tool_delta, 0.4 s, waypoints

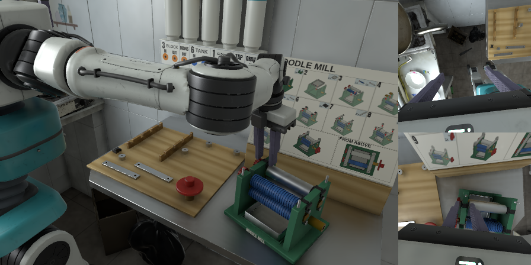R 193 422 649, 13 98 12, 67 0 -74, 33. L -523 172 959, 0 100 0, 87 0 -49, 128. Base. Camera 578, 1 47 88, 100 -2 0

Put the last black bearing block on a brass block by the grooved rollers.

R482451466500498481501 L500499500 B500500500
